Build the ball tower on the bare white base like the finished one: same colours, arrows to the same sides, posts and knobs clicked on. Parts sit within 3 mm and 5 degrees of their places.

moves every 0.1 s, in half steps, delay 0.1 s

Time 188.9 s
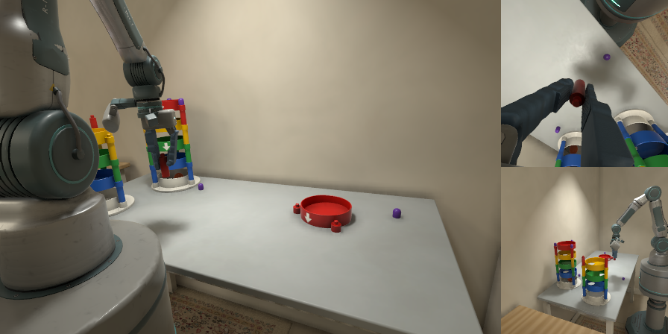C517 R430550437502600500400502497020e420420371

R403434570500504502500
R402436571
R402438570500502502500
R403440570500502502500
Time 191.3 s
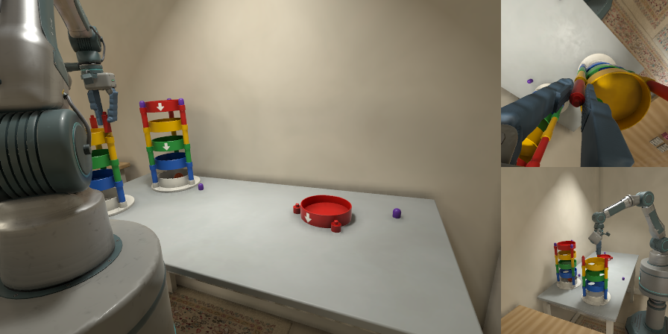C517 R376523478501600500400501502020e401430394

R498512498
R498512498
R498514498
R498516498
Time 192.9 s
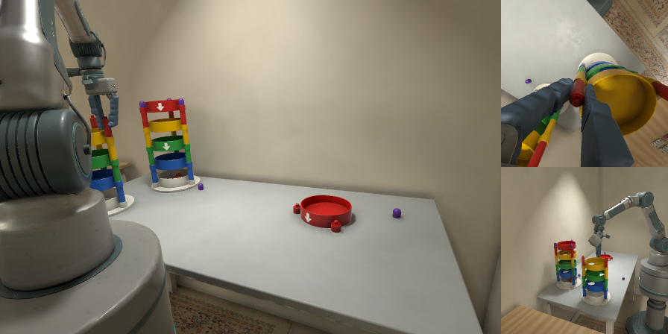C517 R376527478501600501400501502020e401431394

R498504498
R500504498498500498522
hold
R498504498
hold
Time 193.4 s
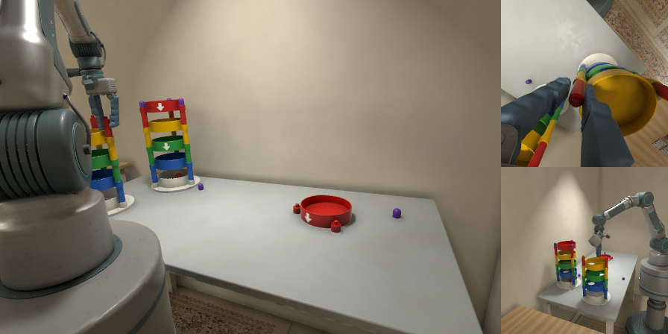C517 R376527478501600500400501502034e401431395

R498494498
R496474498498500500500
R494452498
R494434500498500500500
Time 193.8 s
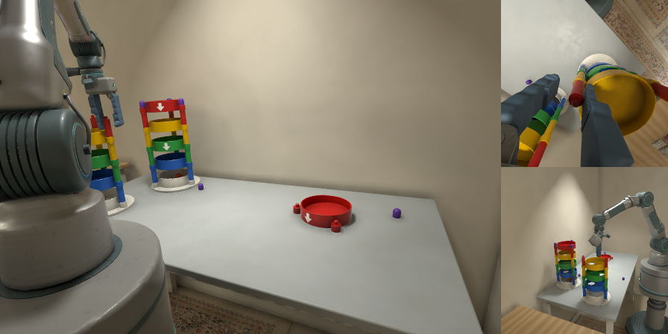C517 R376525477501600500400501502042e401431394

R500430498500502500500
R522448494500504500500
R552472485500508500500
R585496477498512500500
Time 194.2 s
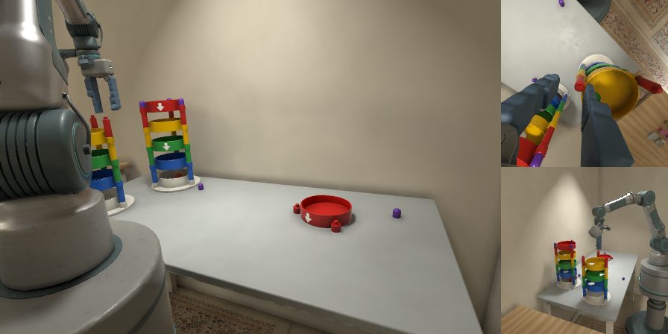C517 R378512477501600499400501503042e403428391

R607508471500514500500
R618516467500516500500
R619522466500516498500
R618526466500516498500
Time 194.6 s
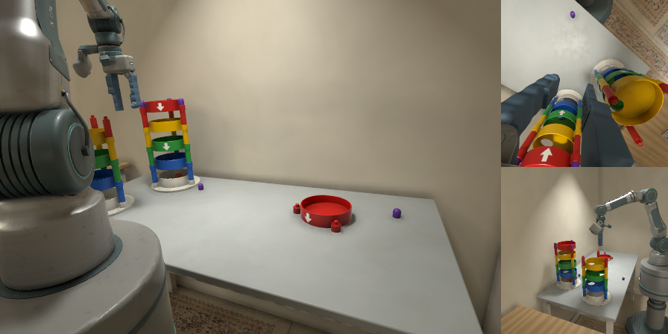C517 R399512471500600499401500513042e411424383

R618530466500516498500
R618530467500516498500
R618532467500516498500
R618534468500516498500
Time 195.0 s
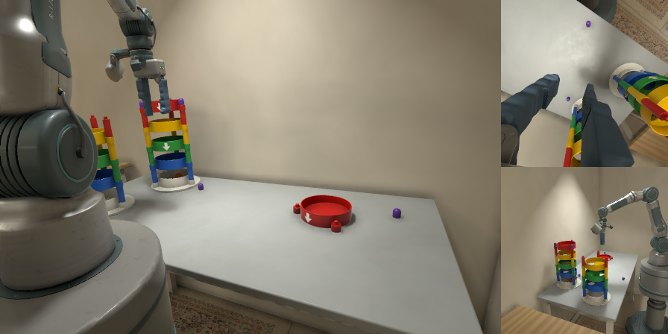C517 R424518464499600499403499524042e419422377

R618534468499516496500
R618536468499516496500
R618538469499516498500
R618540468499516498500
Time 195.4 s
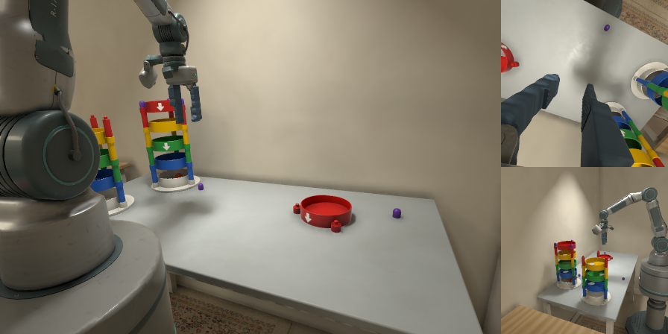C517 R449525458499600499406500535042e425422376

R617540469501516497500
R615542468500516496500
R616542468498516496500
R617544468499516498500
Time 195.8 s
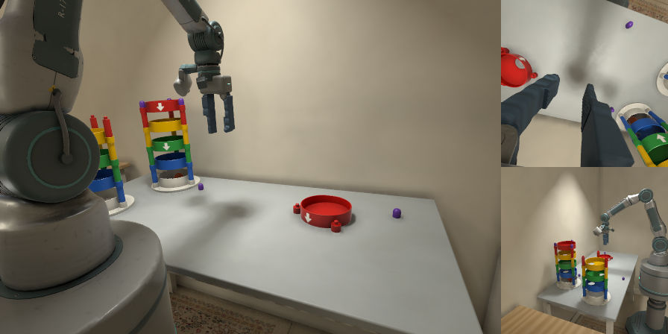C517 R473533451499600499411500546042e434423378

R618546469501516497500
R617546470501516497500
R615548469501516497500
R615550470499516498500
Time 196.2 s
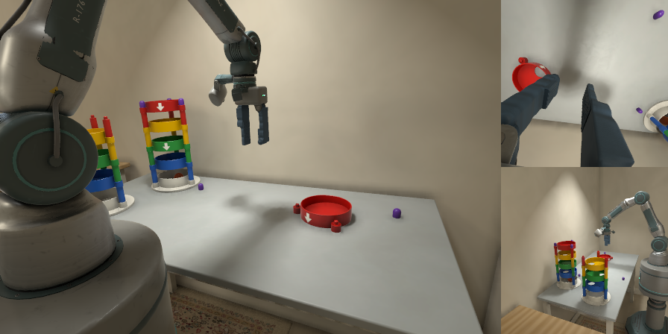C517 R498542445499600499417499556042e446428382

R614552469498516497500
R614554470499516496500
R613556470500516497500
R610558469500516497500
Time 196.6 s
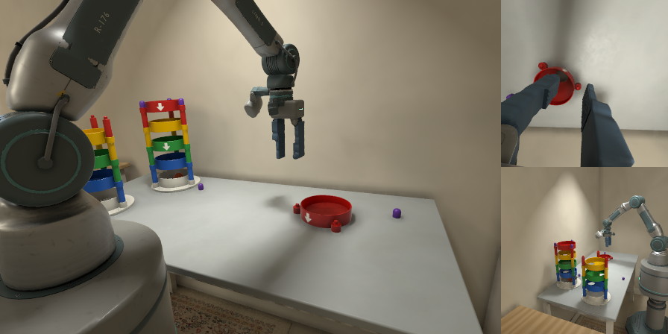C517 R522552439499600498424500565042e461435386

R609564471500516497500
R605568474500516497500
R599574474500516497500
R585578475500514497500
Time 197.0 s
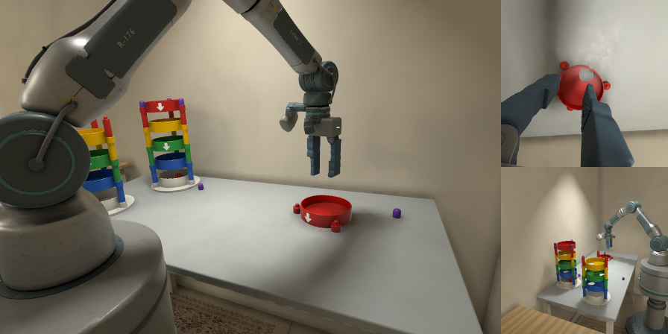C517 R544564432498600499432500573042e477447388

R567576481500512497500
R539562491500510497500
R515544497
R503522500
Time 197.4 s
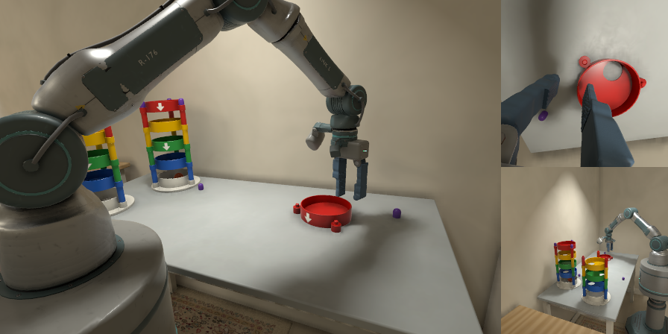C517 R559579428498600498439500579042e489460389

hold
hold
hold
R495514504501502498500
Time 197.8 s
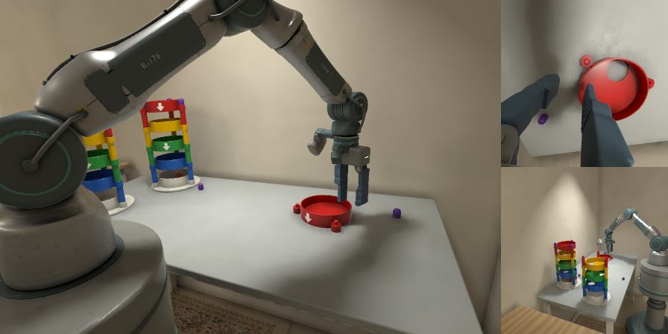C517 R560582428499600498439501579042e490462389

R495528506503502500500
R498540503
R501542498
R502542494501500498500
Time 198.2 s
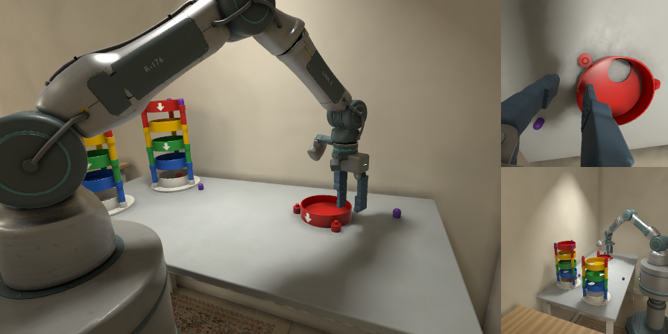C517 R560588429499600500440500580042e491464390

R502540494
R500534493
R501524496
R498512496
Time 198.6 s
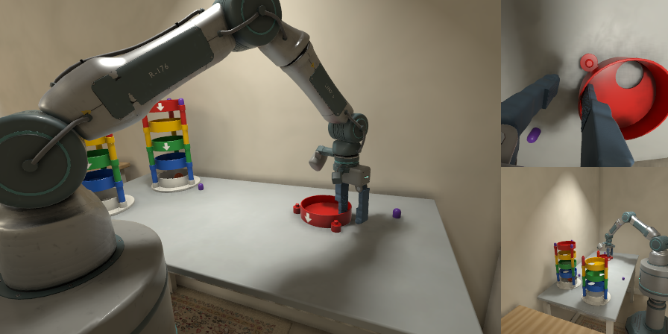C517 R560595428500600500440500580042e494469391

R498504499
hold
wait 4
R497498498
hold
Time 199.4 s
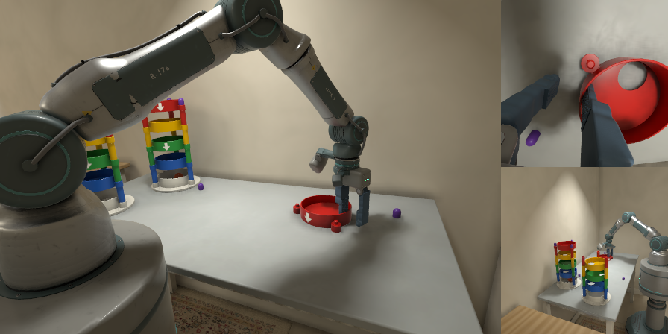C517 R561596428500600500440500580042e495470391

hold
R497500500
hold
R497500500500500500460
R497500498500500500460
R497500498500500500460
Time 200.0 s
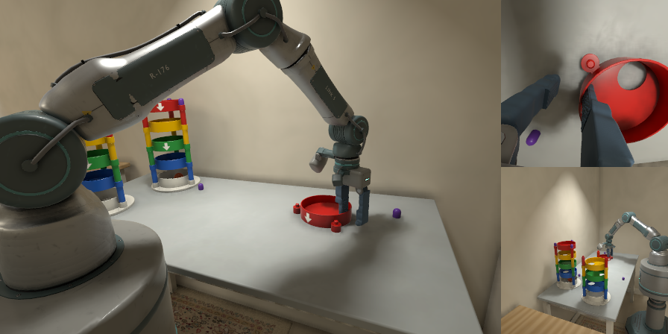C517 R561596428500600500440500580034e495470391

hold
R497500500
hold
R497488500
R494466501500498500500
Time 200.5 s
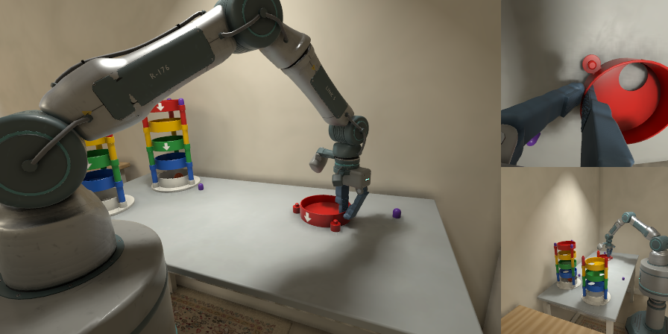C517 R561596428500600500440500580003e495470391

R478438509500492500500
R454416521500486500500
R433404537500482500500
R416408545500480500500
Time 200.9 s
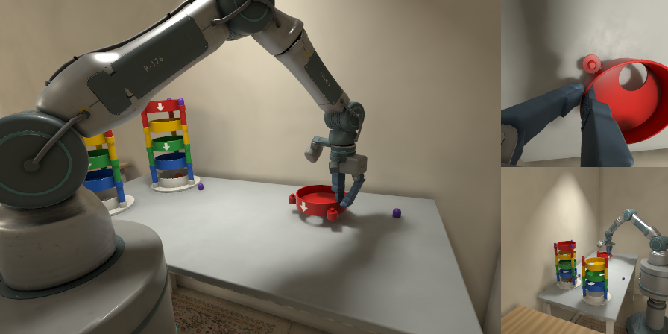C517 R557585430500600500436500577003e489461390

R406416548501480501500
R400422551501480501500
R397426551500480503500
R394430549499480501500
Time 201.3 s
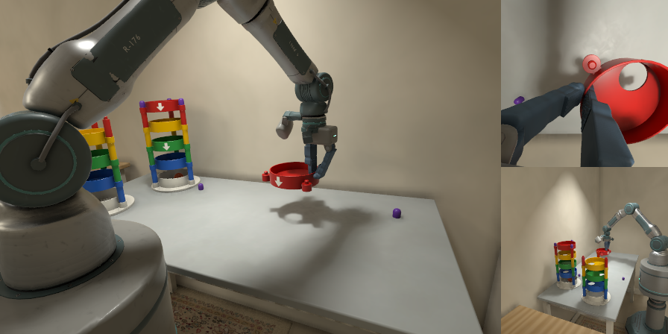C517 R539567440501600501425500567003e474447391

R393432550500480503500
R389434549500480503500
R388436550501480502500
R388438547501480502500
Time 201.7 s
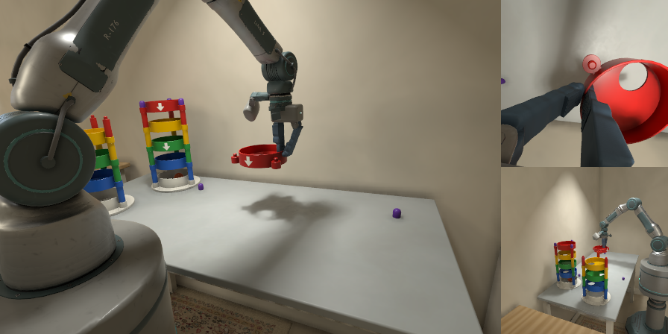C517 R517552450501600500416501555003e459437391

R385440546501480502500
R385442545499480503500
R384442545499478503500
R381444543501478502500
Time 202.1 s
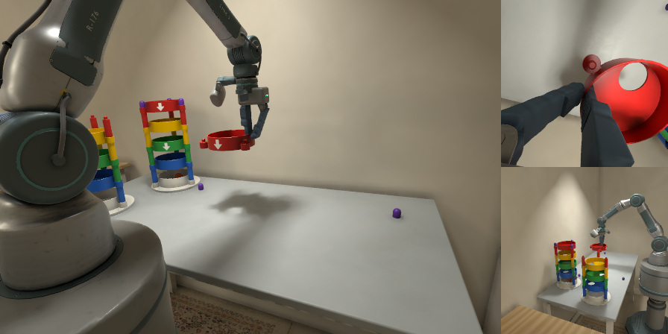C517 R494540459501600500409501542003e445431389

R381446542501480502500
R379446542501480502500
R379448541501480502500
R377452537501480502500
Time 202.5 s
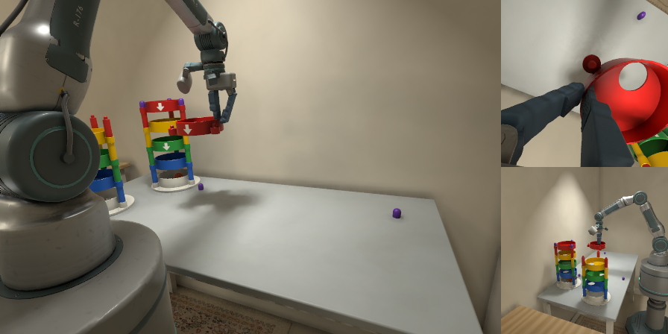C517 R471528468501600500404501528003e434427387

R377452536501480504500
R375452536501480504500
R374456535498480502500
R373458533498480502500
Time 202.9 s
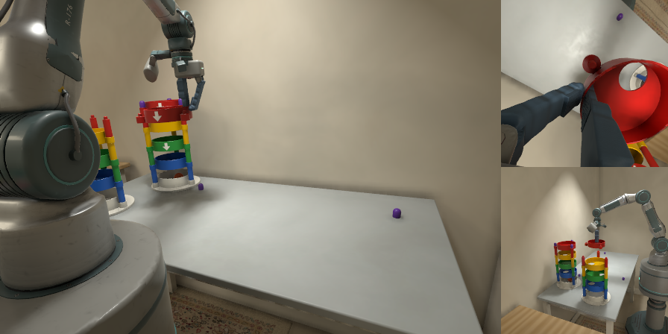C517 R446518475501600501401500513003e425426387

R372460530500480502500
R371462527500480502500
R371466527500478502500
R370470528500478502500
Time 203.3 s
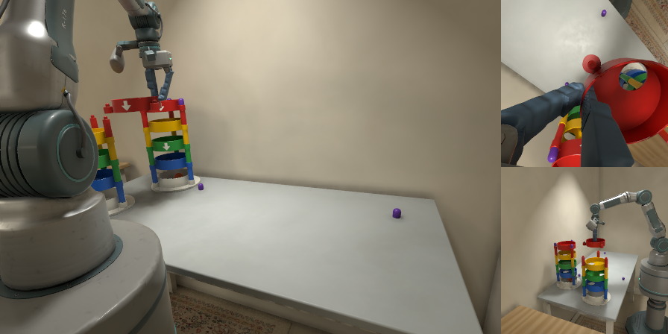C517 R420509481501600500400501499003e417427390

R368474525500480502500
R365480521500480502500
R372494520500480502500
R386510517502482502500
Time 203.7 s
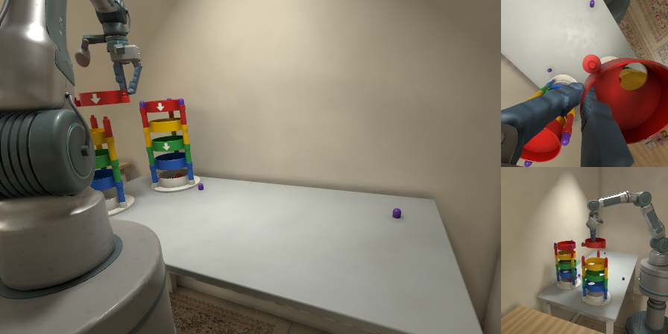C517 R393503486501600500401501484003e408430395

R414524513502486502500
R447534506500490502500
R476532504499494502500
hold
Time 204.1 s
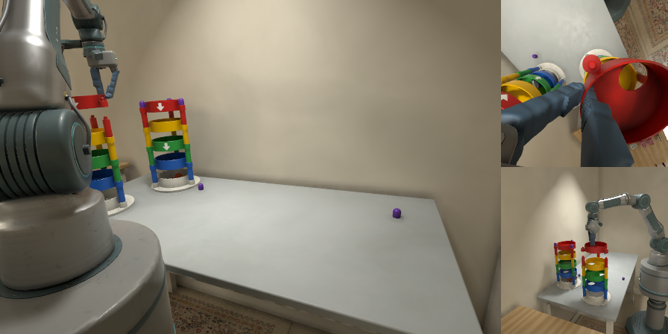C517 R375507489501600500404501473003e400435400

R498504499
hold
hold
hold
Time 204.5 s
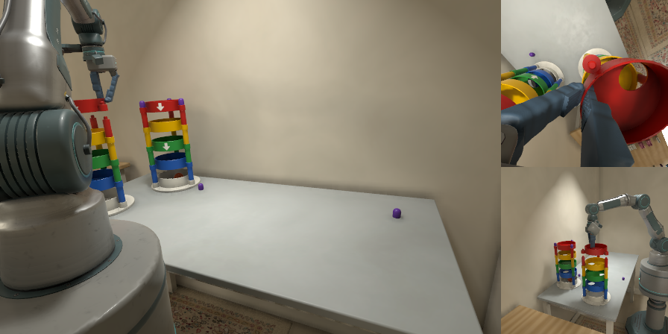C517 R374509489500600500404500472003e400435401

hold
R496502501
hold
hold
R498502499
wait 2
R498506499
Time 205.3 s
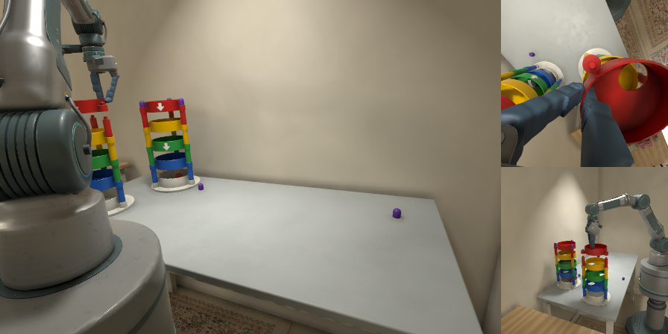C517 R374509489500600500404500472003e400435401

R498510499501500502500
R498512499
R498512499
R498514499
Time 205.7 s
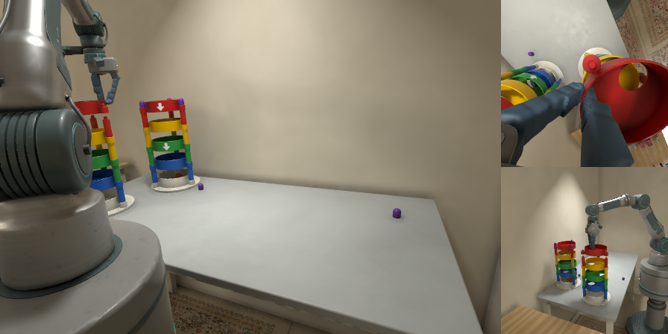C517 R375511489499600501404499472003e400435400

R496514501
R496512501
R496512499
R498512499
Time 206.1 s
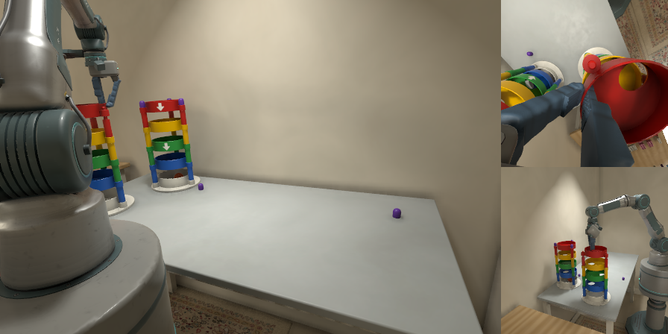C517 R375513489499600501404499472003e400435401

R498514499
R496514501
R496514501
R498514501
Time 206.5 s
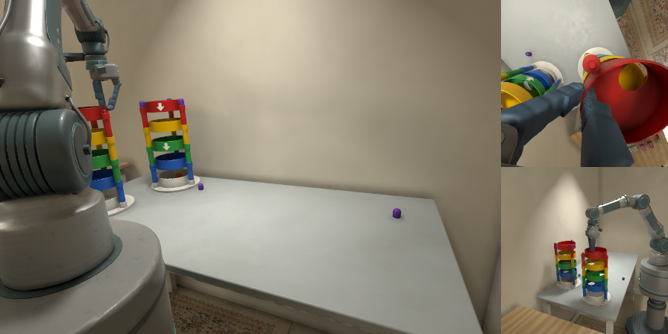C517 R375516489499600501404499472003e400435401

R498518501
R496502501500500500500
R496502501502500501500
hold
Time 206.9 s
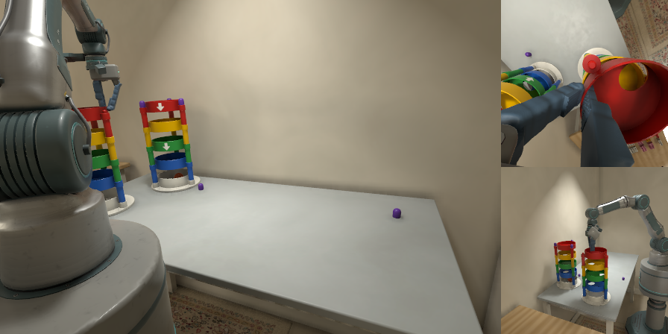C517 R375516489499600500404499472003e400436402

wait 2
R498502499
R498502499500500500536
hold
R496502499502500501500
